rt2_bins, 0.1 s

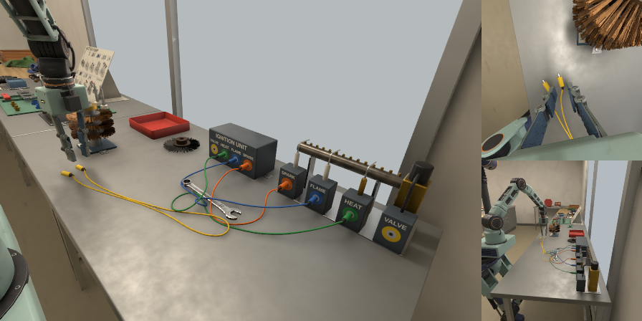R 283 477 63, 0 0 -100, 98 21 0, 28. Base. Camera 115 -305 390, 66 60 -45, 69 -72 5

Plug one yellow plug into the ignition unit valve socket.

0 128 128 119 128 128 128 204 128 128 128
